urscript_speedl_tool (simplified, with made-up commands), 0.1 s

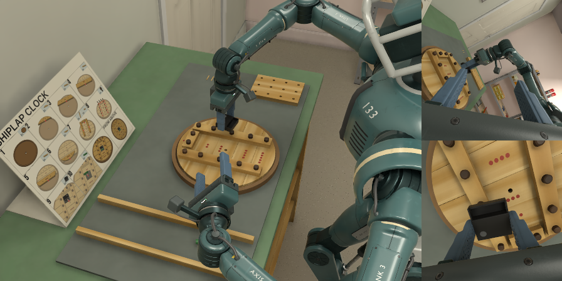R 33 945 1108, 0 100 1, -47 0 -88, 51. L -6 786 757, -1 0 100, 64 -77 1, 73. Base. Camera 1054, -1 68 73, 100 1 0

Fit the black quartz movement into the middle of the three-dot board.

right: speedl(in_tool([0.037, 0.118, 0.072, 0.03, 0.00, -0.39]), a=5)
right: rq_move(148)
left: speedl(in_tool([0.000, 0.000, 0.000, 0.00, 0.00, 0.00]), a=5)
left: rq_move(86)
set_base([0.000, 0.000, 0.00])
